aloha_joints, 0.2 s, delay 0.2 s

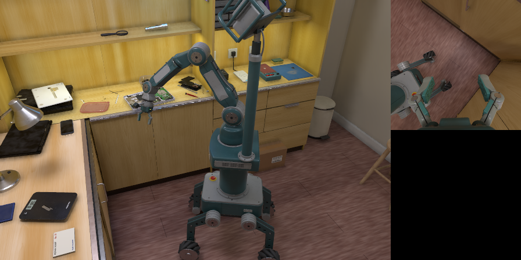R joints 8 25 109 36 44 80, 526 9 157, 18 39 -90, 91 -42 0, 65. Base. Camera 14 1509 1141, 12 -82 -56, -99 -13 -2
[0.146, 0.442, 1.897, 0.630, 0.770, 1.402, 0.93, 0.000, 0.000, 0.000]

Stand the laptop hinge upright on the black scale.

[0.146, 0.442, 1.897, 0.629, 0.768, 1.403, 0.93, -0.110, -0.063, -0.227]
